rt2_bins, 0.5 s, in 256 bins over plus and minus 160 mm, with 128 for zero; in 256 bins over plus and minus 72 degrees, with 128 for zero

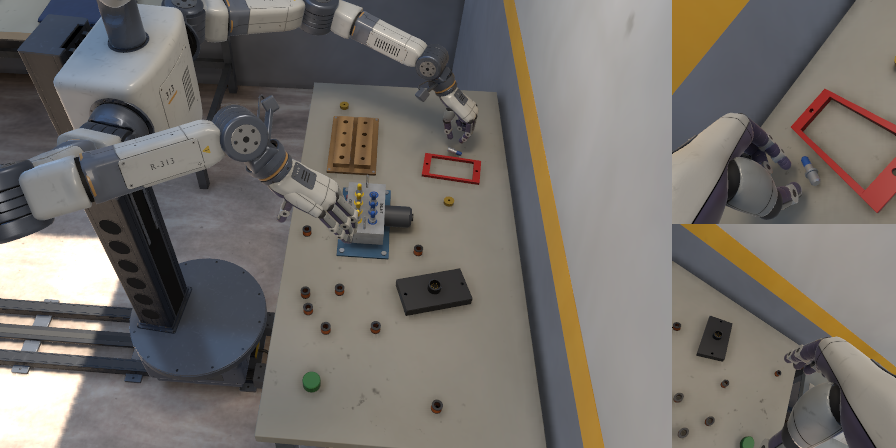R 488 -320 371, 0 0 -100, 100 0 0, 96, tips 15 -12 123, 21 106 124, 4 106 125, -13 107 122, -28 104 102. L 748 299 47, 0 -1 -100, -95 32 0, 7, tips 15 -31 125, 15 -63 126, 7 -43 74, -10 -40 66, -21 -39 59. Base. Camera 628 -946 1144, -11 63 -77, 99 17 0

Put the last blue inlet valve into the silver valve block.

0 128 128 128 128 128 128 0 128 128 128 128 128 128 128 128 128 128 128 128 128 128 128 125 125 130 128 128 143 236 128 128 128 128 128 128 128 128 128 128 128 128 128 128 128 128 128 128
